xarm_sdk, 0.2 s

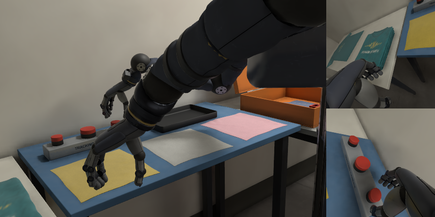R 610 -251 98, 3 0 -100, 100 -4 3, 58, tips 15 10 124, 21 83 125, 4 83 125, -13 83 122, -28 85 110. L 385 327 143, 0 0 -100, -100 0 0, 57, tips 15 -10 124, 21 -83 126, 4 -83 125, -13 -83 122, -28 -85 109. Base. Camera 163 877 441, 22 -94 -26, -98 -21 -6
right.set_servo_cartesian([610.4, -250.8, 98.5, 178.5, -0.1, 88.0])
right.set_gripper_position(510)
right.move_thumb(14.8, 10.5, 124.1)
right.move_index(21.2, 83.0, 125.4)
right.move_middle(3.8, 83.1, 125.4)
right.move_ring(-12.7, 83.2, 121.7)
right.move_little(-27.8, 84.8, 109.6)
left.set_servo_cartesian([385.4, 327.1, 142.8, 179.9, -0.3, -90.0])
left.set_gripper_position(508)
left.move_thumb(15.1, -10.4, 124.1)
left.move_index(20.9, -82.8, 125.6)
left.move_middle(3.8, -82.8, 125.3)
left.move_ring(-12.5, -83.3, 121.8)
left.move_little(-27.7, -84.9, 109.4)
base.move(0.0, 0.0, 0.0)

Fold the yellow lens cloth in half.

right.set_servo_cartesian([585.3, -236.7, 120.4, 179.0, -0.1, 90.0])
right.set_gripper_position(507)
right.move_thumb(14.8, 10.6, 124.1)
right.move_index(21.2, 82.8, 125.5)
right.move_middle(3.8, 83.2, 125.6)
right.move_ring(-12.7, 82.9, 121.6)
right.move_little(-27.7, 85.0, 109.5)
left.set_servo_cartesian([385.1, 327.1, 142.8, 179.9, -0.3, -90.0])
left.set_gripper_position(507)
left.move_index(21.0, -83.0, 125.7)
left.move_middle(3.8, -83.0, 125.4)
left.move_ring(-12.5, -83.8, 121.9)
left.move_little(-27.7, -85.0, 109.4)
